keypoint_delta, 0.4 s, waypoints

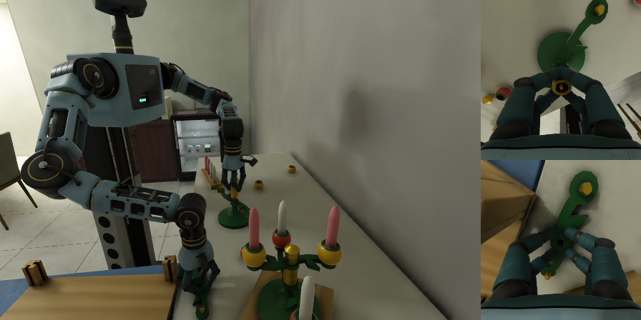R -120 518 464, 0 100 0, 82 0 57, 10, tips 19 -13 130, 19 13 130, -19 13 130, -19 -13 130. L -32 397 775, -1 100 0, -48 0 -88, 0, tips 19 2 130, 19 -5 130, -19 -5 130, -19 7 130. Base. Camera 532, -1 35 94, 100 2 0

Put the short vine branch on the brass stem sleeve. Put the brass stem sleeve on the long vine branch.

R500504500507500506492500495t500506498i500492497m500491497r500509496 L500520500500499499500499499t499493496i500512494m500513493r500488494 B500500500
